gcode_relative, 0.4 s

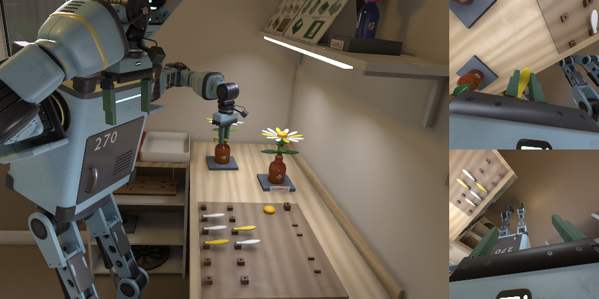R 303 -206 518, 0 0 -100, 0 -100 0, 110. L 255 488 233, -1 -1 -100, -31 -95 1, 19. Base. Camera 760 -807 733, -33 87 -36, 92 38 7

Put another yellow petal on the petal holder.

T2 G91 G1 X-32.5 Y96.4 Z47.5 A-0.6 B0.2 C-22.7 S9.3
